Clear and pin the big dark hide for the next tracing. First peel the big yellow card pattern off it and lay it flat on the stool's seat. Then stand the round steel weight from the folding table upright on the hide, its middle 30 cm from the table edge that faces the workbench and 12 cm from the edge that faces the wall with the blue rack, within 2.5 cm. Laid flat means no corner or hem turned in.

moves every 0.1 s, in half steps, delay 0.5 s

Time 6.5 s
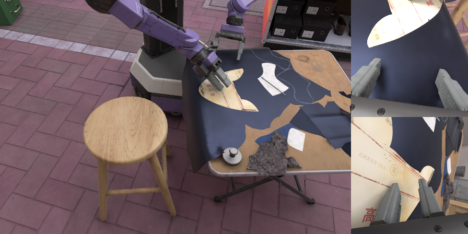C550 R544672432565561455550420466032e449584436 L552675480477572434405500533094e628608564

R443484504487486480500
R430496506484482473500
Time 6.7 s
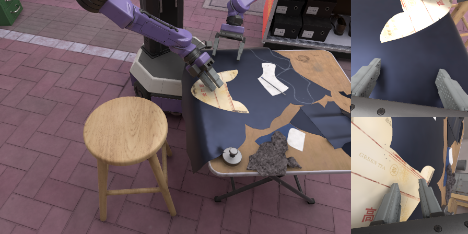C550 R537672431563561452548421463032e442584437 L552675480477572434405500533094e628608564

R422498508483480471500
R419498508483478471500
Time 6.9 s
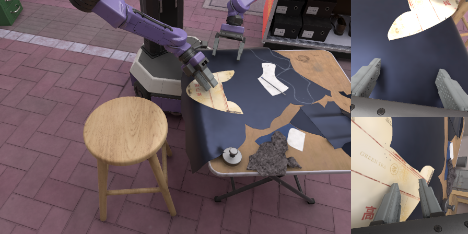C550 R532671431563561451548420462033e437585439 L552675480478572435405500533094e628608564

R419502508482478472500
R427510507484480473500
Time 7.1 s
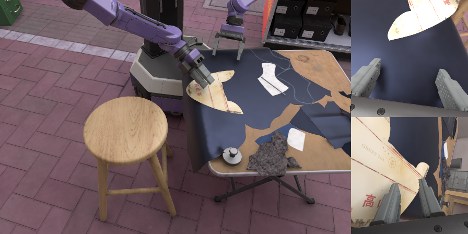C550 R528667431567556451545417466033e430584442 L552675480477572434405500533094e628608564

R440518510484480473500
R464530508486482473500
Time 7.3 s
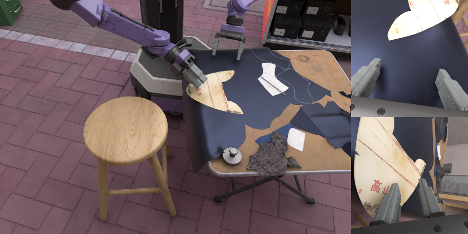C550 R522667432574548453539412473033e419588447 L552675480478572435405500533094e628608564

R484542507490484475500
R498540503492488479500
